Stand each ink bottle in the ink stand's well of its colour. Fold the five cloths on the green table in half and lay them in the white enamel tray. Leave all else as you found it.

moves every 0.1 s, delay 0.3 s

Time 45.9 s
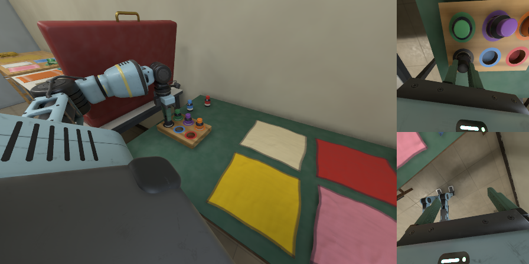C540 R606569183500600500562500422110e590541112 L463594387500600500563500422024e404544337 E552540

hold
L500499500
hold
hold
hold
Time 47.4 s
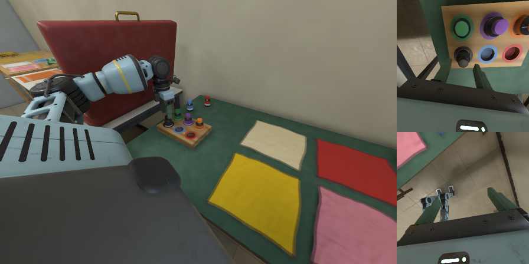C540 R606569183500600500562500422110e590541112 L462587387500600500562500421051e404543337 E552540

hold
hold
hold
B503500500
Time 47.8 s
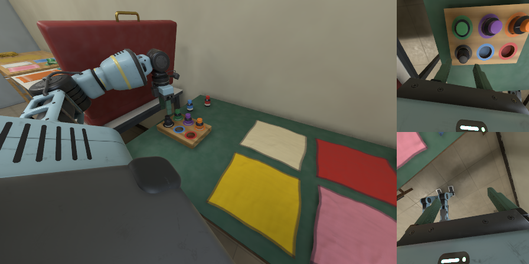C540 R606569183500600500562500422110e590541112 L462583387500600500562500421051e405542337 E552540

B513500500
B528500500
B542500500
B552500500
B558500501
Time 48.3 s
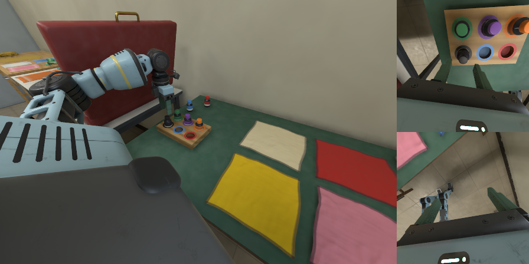C540 R606569183501600500562500422110e591541113 L463583387500600500562500421051e406542338 E552540

B559500501
B556500500
B550500500
B541500500
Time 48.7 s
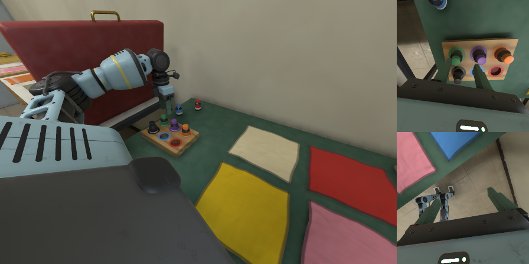C540 R606569183500600500562500422110e590541112 L462583387500600500562500421051e405542337 E552540

B528500500
B513500500
hold
hold
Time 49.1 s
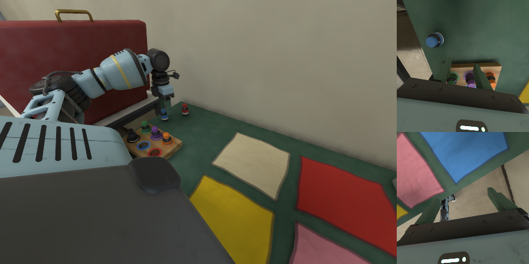C540 R606569183500600500562500422110e591541113 L462583387500600500562500421051e406542338 E552540

hold
hold
hold
hold
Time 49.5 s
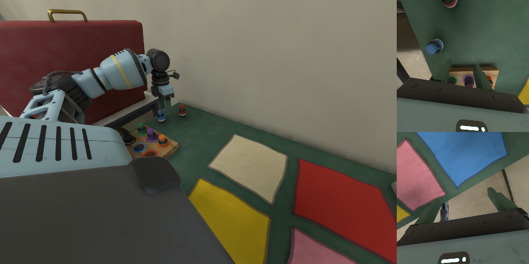C540 R606569183500600500562500422110e590541112 L462583387500600500562500421051e405542337 E552540

hold
L497501504
L494502508
L489504515
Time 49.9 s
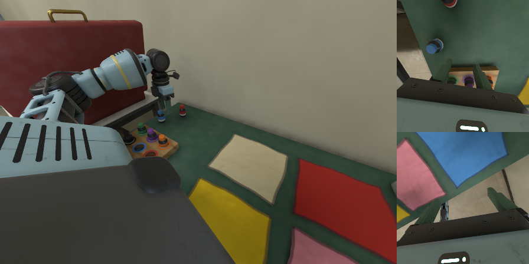C540 R606569183500600500562500422110e590541112 L462583387500600500562500421051e405542337 E552540

L484506521
L480507525
L479509527
L482511524
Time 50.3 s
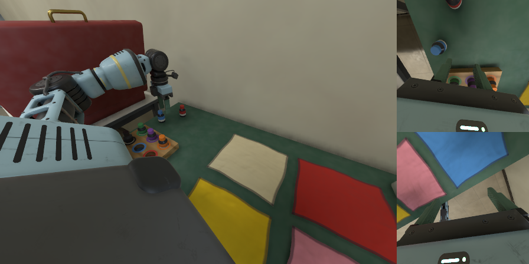C540 R606569183500600500562500422110e590541112 L461583390500600500562500421051e405541338 E552540

L486512518
L491514511
L495516506
L499516503
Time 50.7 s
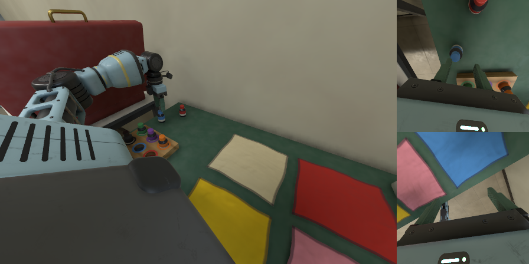C540 R606569183500600500562500422110e590541112 L451588402500600500562500421051e407539339 E552540

L500514501
L500509500
L500506500
hold
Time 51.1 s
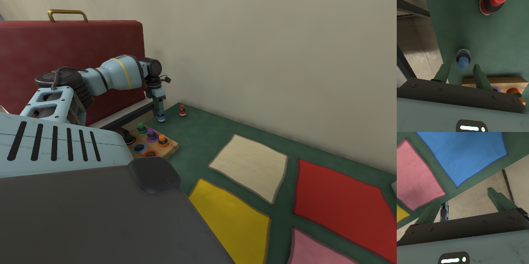C540 R606569183500600500562500422110e590541112 L449594405500600500562500421051e408539339 E552540

hold
L500500500500500500496
hold
L500500500500500500496
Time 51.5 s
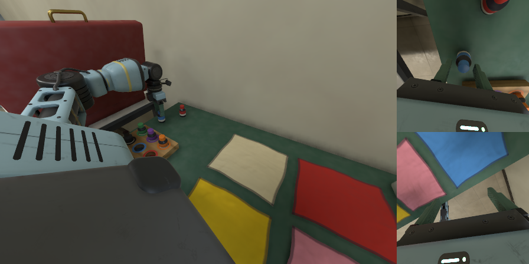C540 R606569183500600500562500422110e590541112 L449597405500600500562500421051e408539339 E552540

hold
L500500500500500500496
hold
L500500500500500500496
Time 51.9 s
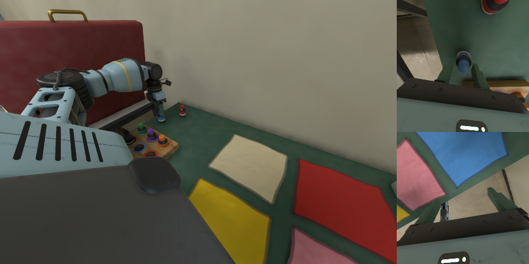C540 R606569183500600500562500422110e590541112 L449597405500600500562500421043e408539339 E552540

hold
L500500500500500500496
hold
L500500500500500500496
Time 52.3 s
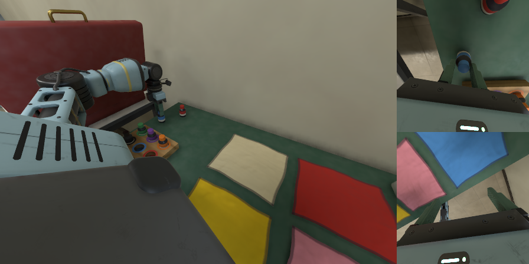C540 R606569183500600500562500422110e590541112 L449597405500600500562500421035e408539339 E552540

hold
L500500500500500500496
hold
L500500500500500500496
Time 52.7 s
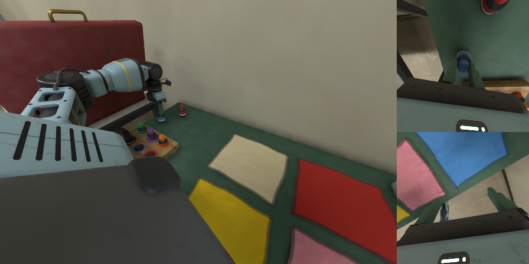C540 R606569183500600500562500422110e590541112 L449597405500600500562500421027e408539339 E552540

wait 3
L500497500
L500493500
L500487500
L500482500
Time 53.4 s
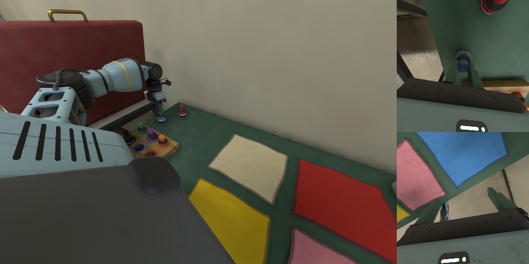C540 R606569183500600500562500422110e590541112 L449597405500600500562500421024e408539339 E552540

L501478500
L501475500
L500474499
L499474497
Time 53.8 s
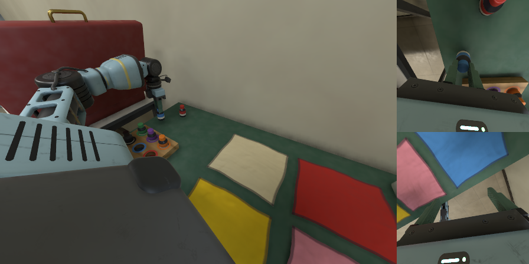C540 R606569183500600500562500422110e590541112 L449592405500600500562500421024e408539339 E552540

L499475493
L498478487
L496483478
L495487471
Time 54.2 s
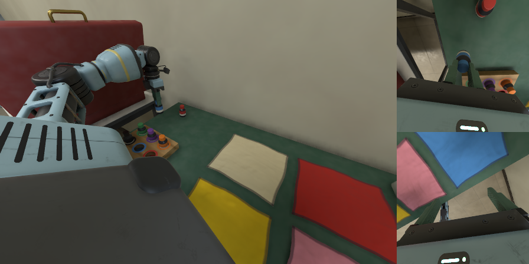C540 R606569183500600500562500422110e590541112 L449581405500600500562500421024e408537339 E552540

L495493474
L496498480499499500500
L498500483
L498500484e492509494
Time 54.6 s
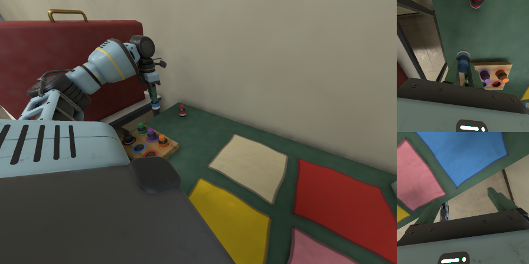C540 R606569183500600500562500422110e590541112 L447573396500600501562501421024e403543336 E552540

L496500483e488501492
L496500481e486498490
L496499478e485500488
L495498477e484500487
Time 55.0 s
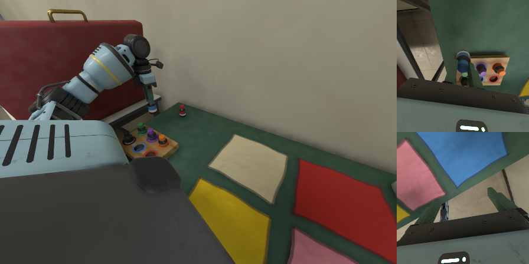C540 R606569183500600500562500422110e590541112 L446572387500600500562500422024e400550334 E552540

L494499474e484500486
L494499467e481501482
L493499460e479502478
L492499457e480502477
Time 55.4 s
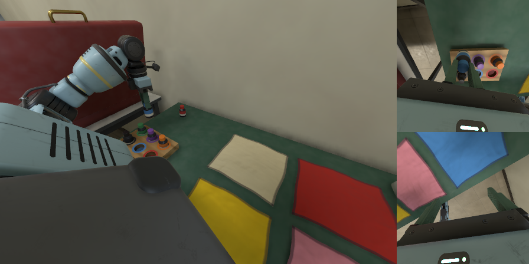C540 R606569183500600500562500422110e590541112 L444572378500600500562500422024e394550329 E552540

L492500458e479503475
L493502461e482501476
L494504467e485498478
L496507476e487499481
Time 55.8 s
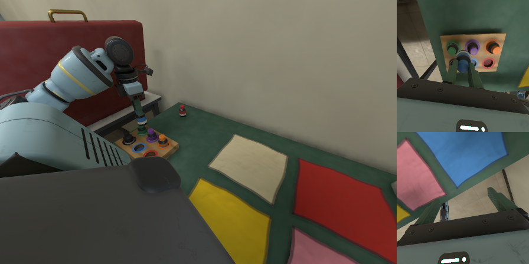C540 R606569183500600500562500422110e590541112 L441572362500600500562500422024e385551319 E552540

L497512485
L499515493
L500516499
L500517500
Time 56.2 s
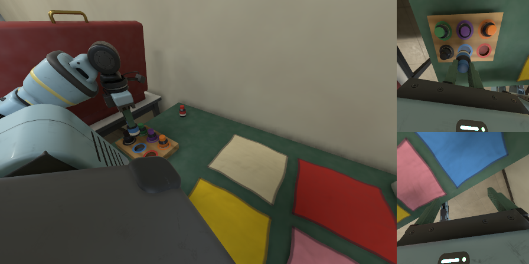C540 R606569183500600500562500422110e590541112 L438574347500600500562500422024e378550310 E552540

L499517500
L500515500
L500512500
L500508500
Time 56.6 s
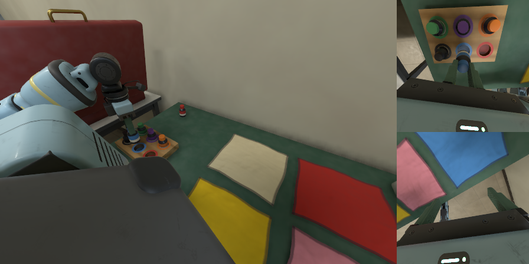C540 R606569183500600500562500422110e590541112 L438581345500600499562500422024e376551306 E552540

L500505500
hold
hold
L500500500
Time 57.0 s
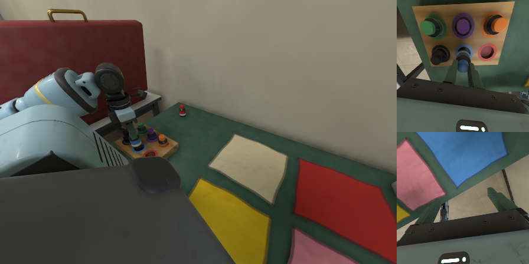C540 R606569183500600500562500422110e590541112 L438587345500600499562500422024e376552304 E552540

hold
L501501500
L501502500
L501503500
L501503500
L501504500501500500500
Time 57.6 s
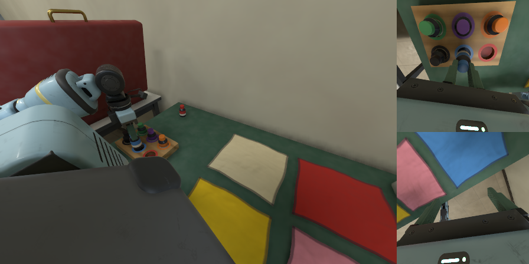C540 R606569183500600500562500422110e590541112 L438587345500600499562500422024e376552304 E552540

L501504501
L500504500
L500505500
L500506500
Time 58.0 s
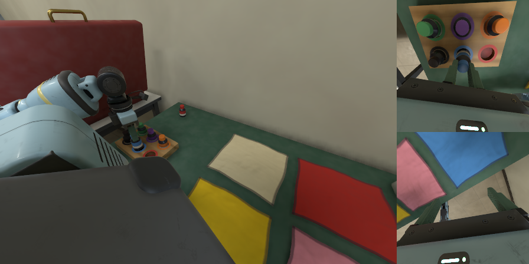C540 R606569183500600500562500422110e590541112 L439589345500600500562500422024e376552304 E552540

L500507500
L500507500
L500507500
L500505500
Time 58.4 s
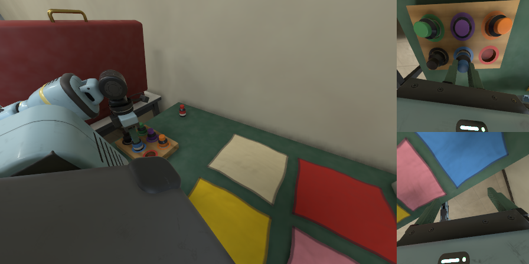C540 R606569183500600500562500422110e590541112 L439591346500600500562500422024e375553304 E552540

L500503500
hold
hold
L500501500499500500527
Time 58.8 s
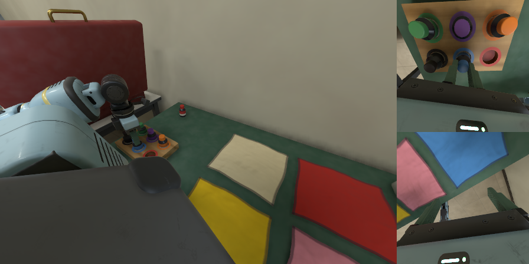C540 R606569183500600500562500422110e590541112 L439594346500600500562500422024e375553303 E552540

hold
L500501500500500500500
hold
hold
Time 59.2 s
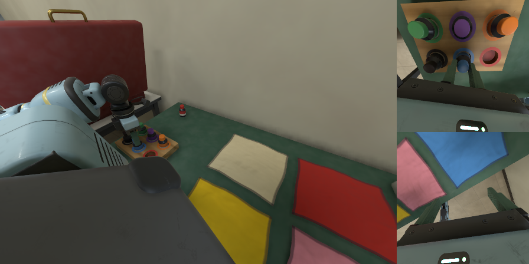C540 R606569183500600500562500422110e590541112 L439595346500600500562500422035e375553303 E552540

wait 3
L500497500
L500493500
L501488500e501495503
L502483502
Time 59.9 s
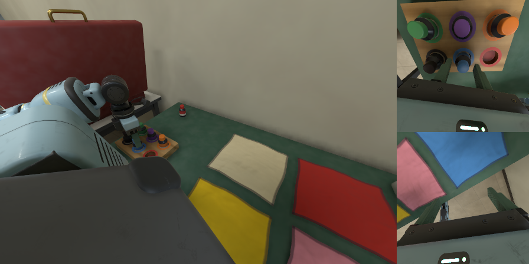C540 R606569183500600500562500422110e590541112 L439595346500600500562500422051e375553303 E552540

L504482507
L507484514
L511489523
L516494530
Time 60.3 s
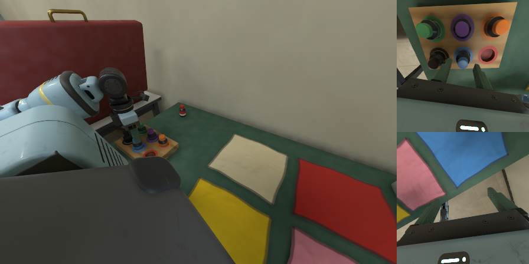C540 R606569183500600500562500422110e590541112 L439589346500600500562500422051e376552304 E552540

L519498535
L520500538
L520502538
L520502538
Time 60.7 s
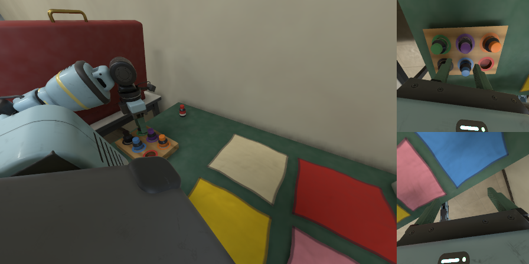C540 R606569183500600500562500422110e590541112 L445584357500600500562500422051e381550314 E552540

L520502538
L520501539
L519502538
L520502538
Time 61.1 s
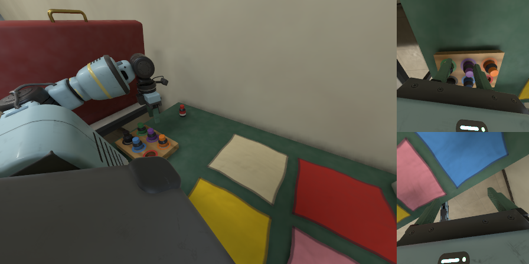C540 R606569183500600500562500422110e590541112 L454585374500600499562500422051e392546327 E552540

L520502538
L520502538
L520502539
L519502538
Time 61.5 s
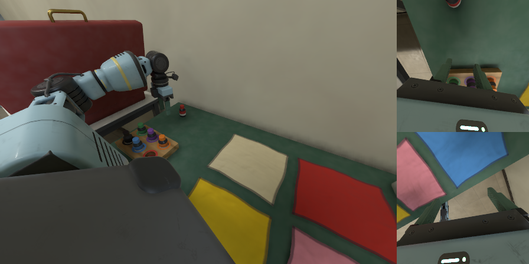C540 R606569183500600500562500422110e590541112 L462585391500600500562500422051e405543338 E552540

L518503536
L517505533
L514506528
L511507521
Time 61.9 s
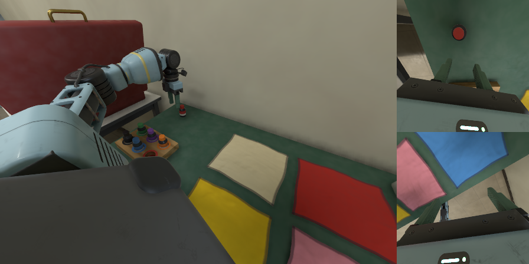C540 R606569183500600500562500422110e590541112 L471586408500600500562500422051e422539346 E552540

L506506514
L503505507500500500500
L501502503
hold
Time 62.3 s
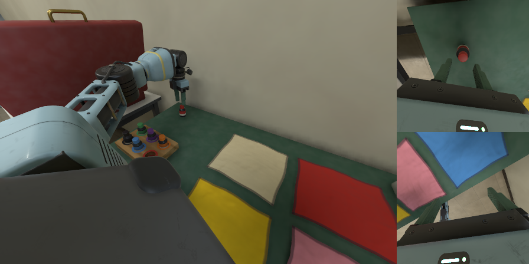C540 R606569183500600500562500422110e590541112 L477588419500600500562500422051e440538350 E552540

hold
L500502500
L500505500
L501508500
L501511500
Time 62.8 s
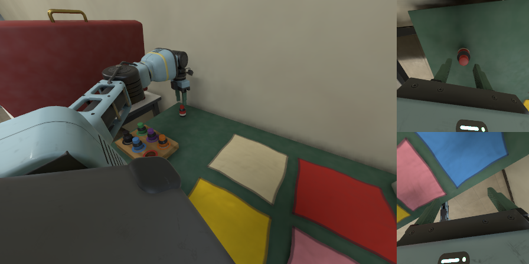C540 R606569183500600500562500422110e590541112 L477589420500600500562500422051e444538351 E552540

L500512500
L500512499
L500509499
L500506500
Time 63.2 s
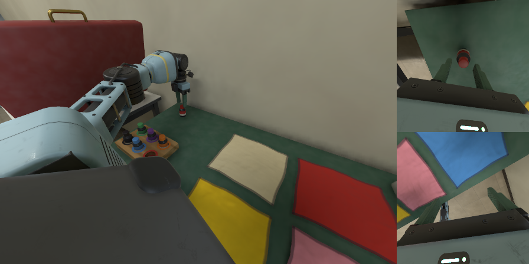C540 R606569183500600500562500422110e590541112 L477591420500600500562500422051e444540351 E552540

hold
hold
L500500500500500500496
hold
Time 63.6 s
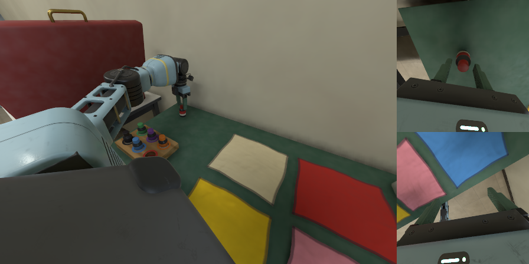C540 R606569183500600500562500422110e590541112 L477596420500600500562500422051e444541351 E552540

L500500500500500500496
hold
L500500500500500500496
hold
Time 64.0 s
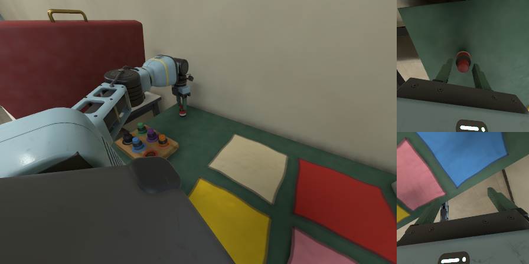C540 R606569183500600500562500422110e590541112 L477596420500600500562500422047e444541351 E552540

L500500500500500500496
hold
L500500500500500500496
hold
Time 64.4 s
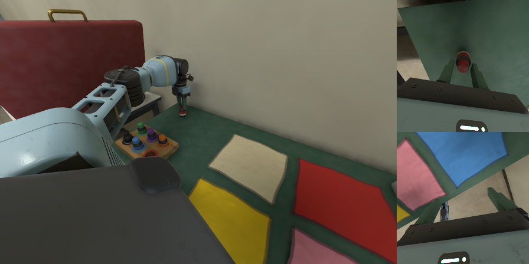C540 R606569183500600500562500422110e590541112 L477596420500600500562500422039e444541351 E552540

L500500500500500500496
hold
L500500500500500500496
hold
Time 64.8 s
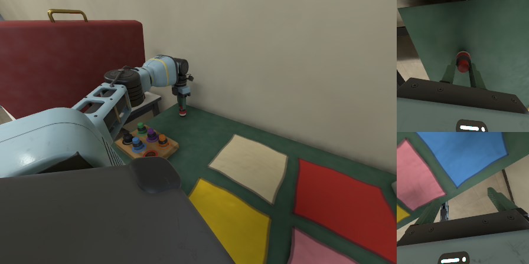C540 R606569183500600500562500422110e590541112 L477596420500600500562500422031e444541351 E552540

L500500500500500500496
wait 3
L500497500
L500493500
L500487500
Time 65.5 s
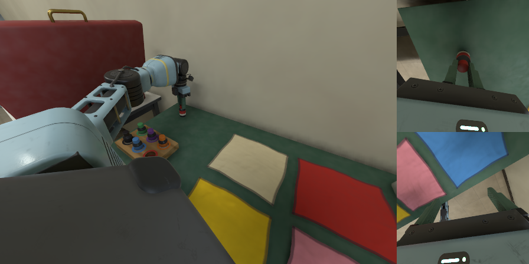C540 R606569183500600500562500422110e590541112 L477596420500600500562500422024e444541351 E552540

L500482500
L500477500
L500475500
L500474499
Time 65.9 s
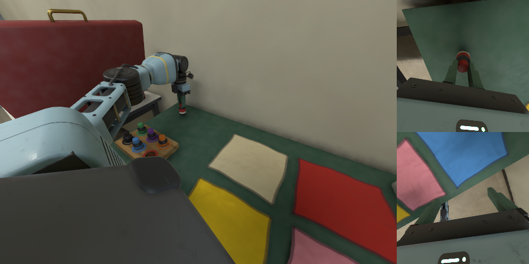C540 R606569183500600500562500422110e590541112 L477592420500600500562500422024e444540351 E552540

L500474497
L498475492
L496478486
L494483478
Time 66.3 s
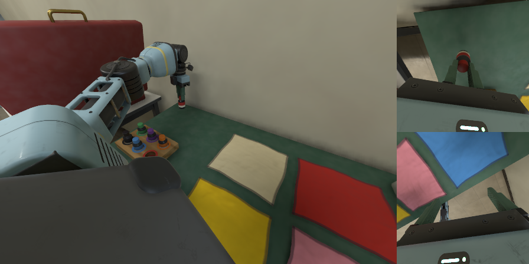C540 R606569183500600500562500422110e590541112 L477581420500600500562500422024e445535350 E552540

L492487470
L489493464
L488497460
L488499458
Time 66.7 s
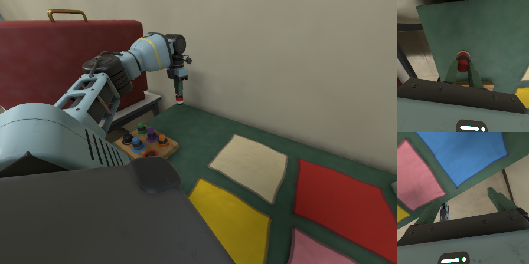C540 R606569183500600500562500422110e590541112 L475573412500600500562501422024e436532349 E552540

L488499458
L488500457
L488500457
L488499457
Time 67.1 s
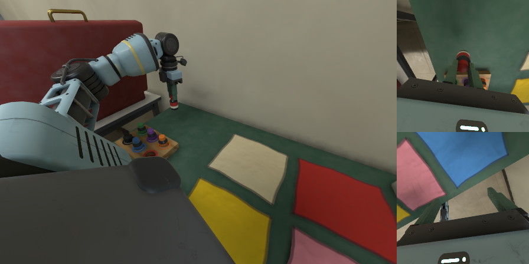C540 R606569183500600500562500422110e590541112 L470571394500600501562501422024e418536344 E552540

L488500457
L488500458
L488500457e478511484
L487499457e479510484
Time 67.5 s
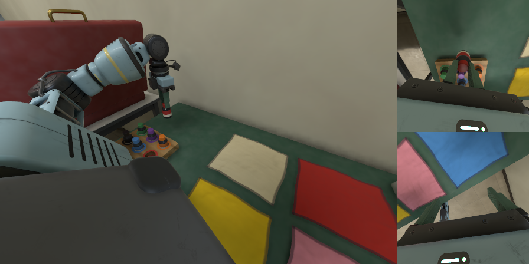C540 R606569183500600500562500422110e590541112 L465571376500600501562501422024e404541337 E552540

L487499457e482510484
L488500457e483511484
L489500459e484508484
L489502463
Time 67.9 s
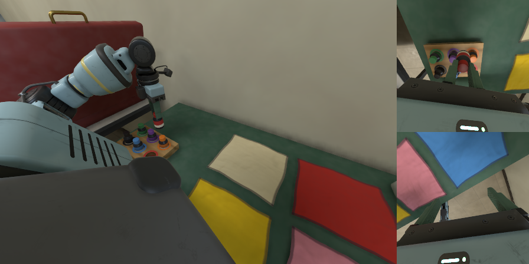C540 R606570183500600500562500422110e590541112 L459572357500600501562501422024e395547330 E552540

L491505469
L494508479e488503487
L497512488e489496488
L499515494
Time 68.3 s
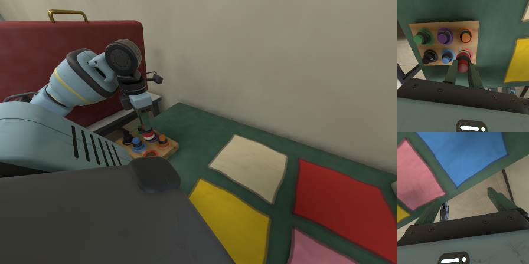C540 R606569183500600500562500422110e590541112 L455572340500600500562501422024e388551323 E552540

L500517499
L499518500
L499517500
L500515500
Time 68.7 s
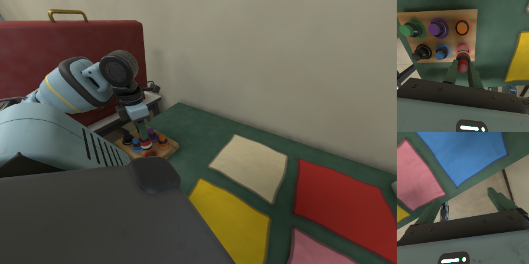C540 R606569183500600500562500422110e590541112 L453578335500600500562500422024e384551318 E552540

L500513500
L500509500
L500505500
L500502500
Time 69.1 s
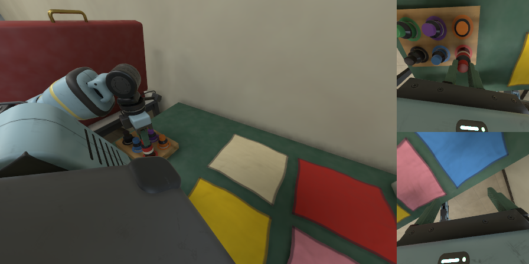C540 R606569183500600500562500422110e590541112 L453585335500600499562500422024e382553315 E552540

L500501500
hold
hold
L500500500
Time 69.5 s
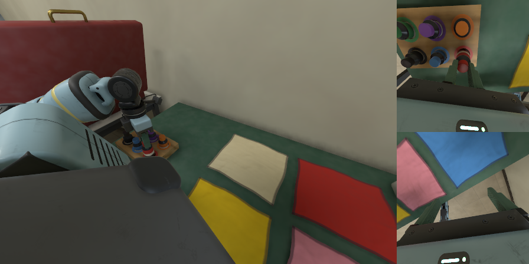C540 R606569183500600500562500422110e590541112 L453588335500600500562500422024e382553314 E552540

L500501500
L500502500
L500503500
L500505500
L500506500
L500506500
